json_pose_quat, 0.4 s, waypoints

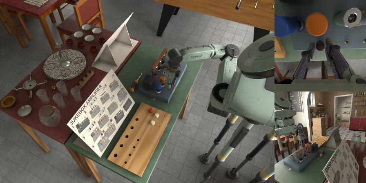R 548 -120 76, 0 0 -100, -4 -100 0, 30. Base. Camera 303 780 1189, 29 -53 -79, -89 -46 -2
{"arm": {"position": [0.548, -0.120, 0.076], "rotation": [0.001, -1.000, 0.020, -0.001], "gripper": 0.030}, "base": [0.000, 0.000, 0.000]}

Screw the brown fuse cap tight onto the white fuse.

{"arm": {"rotation": [0.000, -0.955, 0.297, 0.000], "gripper": 0.009}, "base": [-0.001, 0.000, 0.000]}
